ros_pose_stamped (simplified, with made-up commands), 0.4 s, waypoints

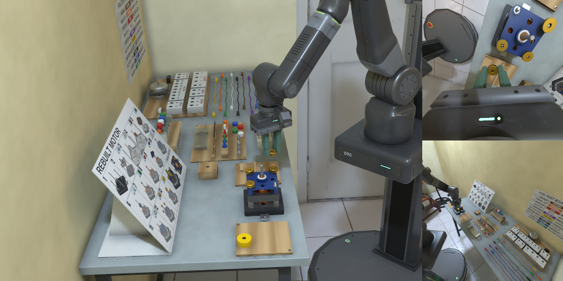R 426 -170 125, 0 -1 -100, 94 -33 0, 24. Base. Camera 1355 616 826, -58 -66 -47, -71 70 -9
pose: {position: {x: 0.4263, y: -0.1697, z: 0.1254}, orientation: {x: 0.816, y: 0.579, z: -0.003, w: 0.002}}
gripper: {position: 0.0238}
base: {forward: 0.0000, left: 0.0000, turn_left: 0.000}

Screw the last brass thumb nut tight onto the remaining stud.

pose: {position: {x: 0.4566, y: -0.1409, z: 0.1539}, orientation: {x: 0.623, y: 0.782, z: -0.001, w: 0.000}}
gripper: {position: 0.0174}
base: {forward: 0.0007, left: 0.0002, turn_left: 0.000}
